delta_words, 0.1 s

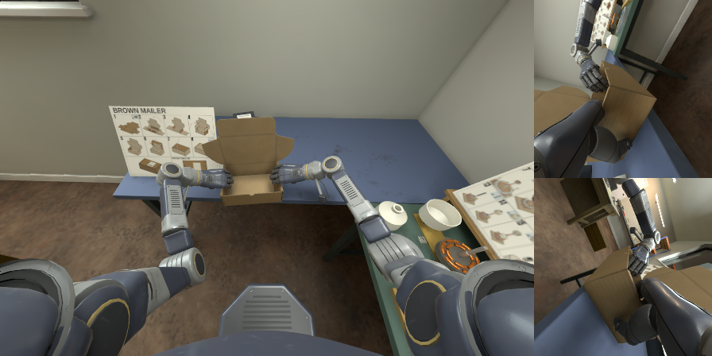R 50 614 455, -36 82 44, -93 -29 -23, 15, tips 16 35 122, 21 66 125, 5 65 125, -13 63 121, -27 63 110. L -179 632 446, 16 85 49, -99 14 9, 3, tips 16 -37 124, 21 -56 124, 3 -54 126, -12 -55 121, -27 -57 108. Base. Head 0 53. Camera 1433, 0 79 61, 100 0 0

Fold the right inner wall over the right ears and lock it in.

R left 4 tipnear 1 cw 1 tipright 1 close 4t500499500i500501500m500501500r500501500l500501500 L right 1 down 21 tipaway 2 ccw 1 tipleft 1 close 3t504468484i499511495m501511495r501504499l499501500 B500500500
